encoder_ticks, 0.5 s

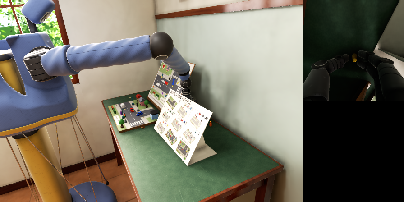R joints 97 30 -125 83 -60 10 -52, 865 -250 32, 0 0 -100, -96 -28 0, 23, tips 0 -24 176, 15 22 178, -15 22 178. Torso joints 769. Base. Camera 198 -1272 702, 34 85 -39, 91 -41 -10
3156,2392,631,2995,1367,2157,1452,23,0,-24,176,15,22,178,-15,22,178,769,0,0,2048

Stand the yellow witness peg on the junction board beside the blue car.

3149,2392,631,2993,1372,2150,1452,19,0,-21,176,15,19,178,-15,18,178,769,0,0,2048
